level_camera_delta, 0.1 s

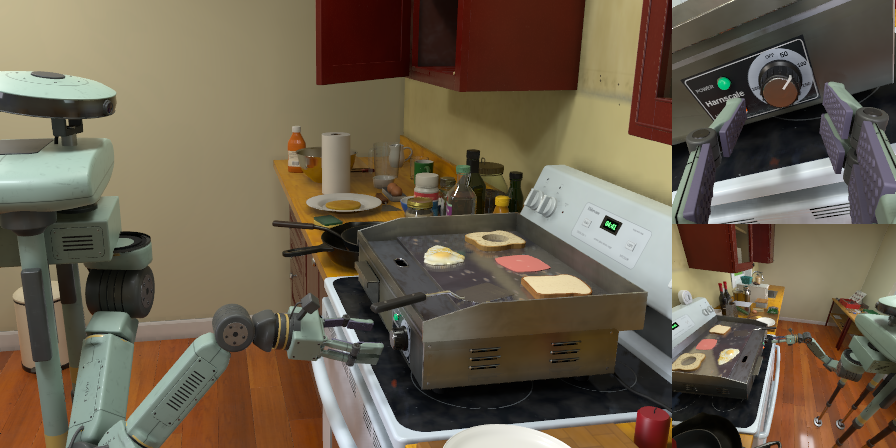R 57 548 1172, 95 19 23, 15 35 -93, 60. Base. Camera 627, 0 27 96, 100 0 0

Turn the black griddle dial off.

R508501503500500500496 B500500500
